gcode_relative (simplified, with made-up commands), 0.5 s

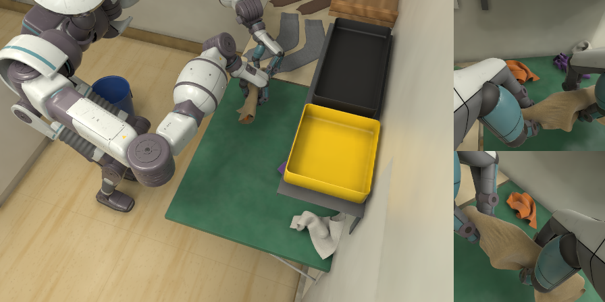R 715 105 887, 4 -4 -100, 100 7 4, 6, tips 22 38 153, 29 65 154, 6 65 154. L 722 214 895, 1 -59 -80, -100 6 -5, 0, tips 20 -33 152, 30 -53 151, 7 -52 150. Base. Camera 931 -805 1918, -19 53 -83, 95 32 -1

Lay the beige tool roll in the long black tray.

T1 G91 G1 X3.2 Y-1.1 Z24.9 A-1.6 B-0.6 C0.0 S0.2
T2 G91 G1 X3.5 Y-0.3 Z22.8 A-1.6 B0.0 C-0.5 S0.0
